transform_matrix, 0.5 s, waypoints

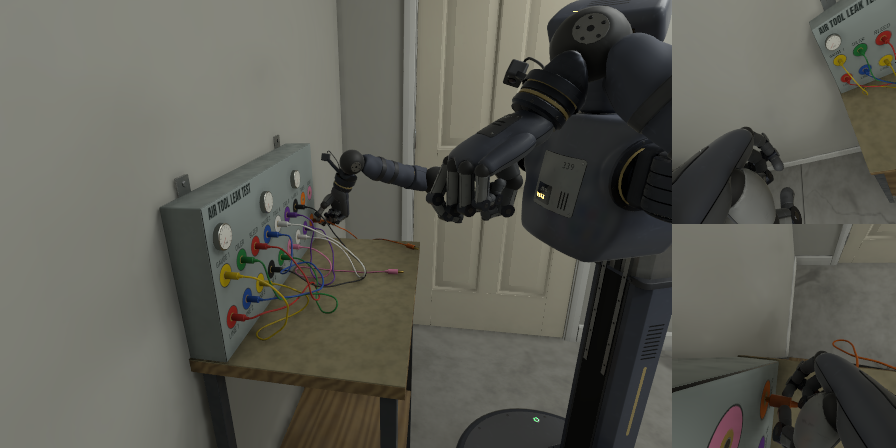R 578 -456 929, 74 24 -62, -39 -60 -70, 0, tips 16 37 106, 18 59 108, 7 45 63, -10 43 56, -22 42 51. L 456 302 1188, 0 0 -100, -100 1 0, 11, tips 18 -28 106, 17 -66 108, 6 -43 74, -10 -40 66, -22 -39 59. Base. Camera 682 734 1369, -13 -93 -35, -99 15 -5
right matrix: 0.544 -0.392 0.742 0.578 -0.764 -0.597 0.244 -0.456 0.347 -0.700 -0.624 0.929; gripper: 0.000; thumb: 0.016 0.037 0.106; index: 0.018 0.059 0.108; middle: 0.007 0.045 0.063; ring: -0.010 0.043 0.056; little: -0.022 0.042 0.051
left matrix: -0.007 -1.000 0.005 0.456 -1.000 0.007 -0.003 0.302 0.003 -0.005 -1.000 1.188; gripper: 0.011; thumb: 0.018 -0.028 0.106; index: 0.017 -0.066 0.108; middle: 0.006 -0.043 0.074; ring: -0.010 -0.040 0.066; little: -0.022 -0.039 0.059
base: 0.000 0.000 0.000

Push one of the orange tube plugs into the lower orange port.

right matrix: 0.524 -0.414 0.744 0.594 -0.780 -0.583 0.226 -0.462 0.341 -0.699 -0.629 0.933; thumb: 0.022 0.062 0.086; index: 0.025 0.032 0.087; ring: -0.011 0.043 0.055
left matrix: -0.008 -1.000 0.004 0.457 -1.000 0.008 -0.002 0.301 0.002 -0.004 -1.000 1.188; thumb: 0.018 -0.029 0.106; index: 0.017 -0.065 0.107; middle: 0.006 -0.044 0.074; ring: -0.010 -0.040 0.067; little: -0.021 -0.040 0.058
